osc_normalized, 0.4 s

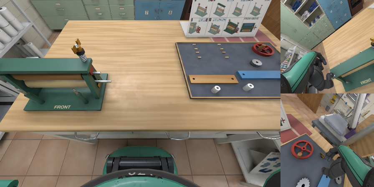R 552 -643 95, 1 1 -100, 17 -99 -1, 27, tips 15 26 125, 24 68 125, 6 67 125, -10 40 66, -22 39 59. L 385 381 276, 1 1 -100, -100 -8 -1, 18, tips 17 -24 107, 17 -70 107, 6 -43 74, -10 -40 66, -21 -39 60. Base. Head 0 46. Camera 179 0 379, 50 0 -86, 0 -100 0

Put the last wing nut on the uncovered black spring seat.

[0.050, -0.290, -0.065, 0.003, -0.007, -0.213, 0.45, 0.000, 0.000, 0.000, 0.000, 0.000, 0.000, 0.000, 0.000, 0.000, 0.000, 0.000, 0.000, 0.000, 0.000, 0.000, 0.000, 0.000, 0.000, 0.000, 0.000, 0.000, 0.62, 0.000, 0.000, 0.000, 0.000, 0.000, 0.000, 0.000, 0.000, 0.000, 0.000, 0.000, 0.000, 0.000, 0.000, 0.000, 0.000, 0.000, 0.000, 0.000, 0.000]
